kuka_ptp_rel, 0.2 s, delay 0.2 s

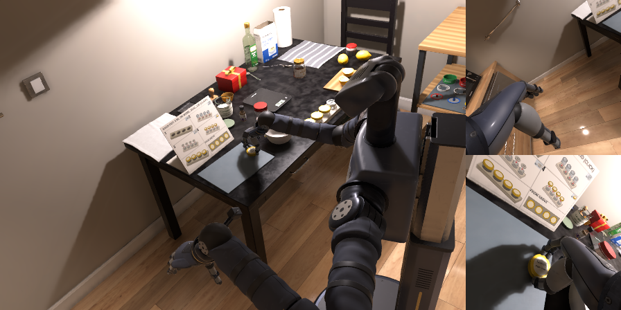R joints 27 36 -14 90 17 -79 40, 605 -403 775, 0 0 -100, 87 -48 0, 47, tips 15 16 124, 24 78 125, 6 78 125, -10 40 61, -21 39 55. L joints 47 99 -31 121 93 -65 19, 431 399 1028, 0 0 -100, -99 17 0, 96, tips 15 12 123, 21 -106 124, 4 -106 125, -13 -107 122, -28 -104 102. Torso joints 619. Base. Camera -2 894 1875, 38 -69 -61, -92 -37 -15

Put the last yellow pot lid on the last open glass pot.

R: PTP_REL {A1 0.62, A2 1.24, A3 1.08, A4 2.06, A5 1.45, A6 -2.56, A7 -0.67}
R: GRIP(32.4)
R: SET_ring({ring_x 0.1, ring_y 0.8, ring_z -3.2})
R: SET_little({little_x -0.4, little_y 1.0, little_z -1.6})
L: PTP_REL {A1 0.02, A2 0.11, A3 -0.06, A4 0.03, A5 0.07, A6 0.09, A7 -0.03}
